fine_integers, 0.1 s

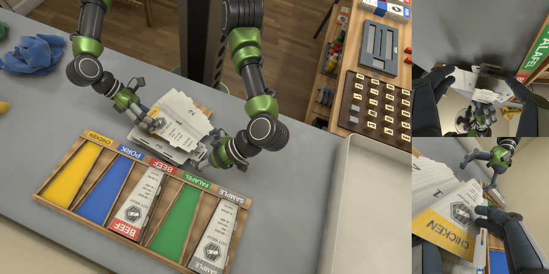R 526 280 83, 5 96 -28, 58 20 79, 34, tips 0 -54 145, 12 -1 140, -12 -3 138. L 482 438 56, -12 -57 -81, 99 -1 -14, 90, tips 0 54 146, 12 -53 147, -12 -54 147. Base. Camera 722 564 676, -40 -21 -89, -59 80 7
52633,28016,8322,-7436,-21558,-16487,3430,0,-5355,14511,1152,-87,14003,-1151,-341,13772,48242,43773,5607,18846,19584,-7353,8973,0,5359,14584,1151,-5290,14652,-1152,-5358,14696,0,0,0

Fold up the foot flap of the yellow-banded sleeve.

52675,27817,8094,-7375,-21641,-16393,3920,0,-5913,14481,1152,-44,13973,-1152,-541,13672,47264,43745,5605,18155,20062,-7195,8827,0,5235,14599,1151,-5277,14658,-1151,-5325,14699,5,-3,0
